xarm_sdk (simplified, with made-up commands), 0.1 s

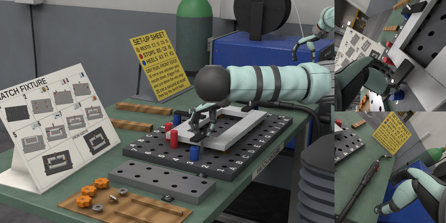R 411 -440 186, 0 0 -100, 100 -8 0, 64, tips 13 1 104, 18 78 105, 3 77 105. L 444 232 71, -2 21 -98, -99 -12 0, 20, tips 12 -22 105, 17 -55 105, 4 -55 105. Base. Camera -351 1454 623, 58 -75 -32, -79 -61 0
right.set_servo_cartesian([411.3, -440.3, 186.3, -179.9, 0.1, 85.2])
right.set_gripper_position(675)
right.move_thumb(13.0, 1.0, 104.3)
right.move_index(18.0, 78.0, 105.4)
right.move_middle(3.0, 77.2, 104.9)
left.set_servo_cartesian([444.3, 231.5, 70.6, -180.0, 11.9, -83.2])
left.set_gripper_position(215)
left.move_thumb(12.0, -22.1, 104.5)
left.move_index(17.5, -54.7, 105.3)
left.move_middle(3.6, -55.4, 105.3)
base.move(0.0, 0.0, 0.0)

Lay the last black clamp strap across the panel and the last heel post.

right.set_servo_cartesian([411.1, -440.2, 186.3, -179.9, 0.1, 85.2])
right.move_thumb(13.1, 0.3, 104.3)
right.move_index(18.2, 77.6, 105.5)
left.set_servo_cartesian([444.8, 231.9, 59.0, -179.9, 11.9, -83.2])
left.set_gripper_position(56)
left.move_thumb(13.9, -46.3, 96.4)
left.move_index(16.7, -39.0, 99.2)
left.move_middle(3.4, -45.7, 101.3)
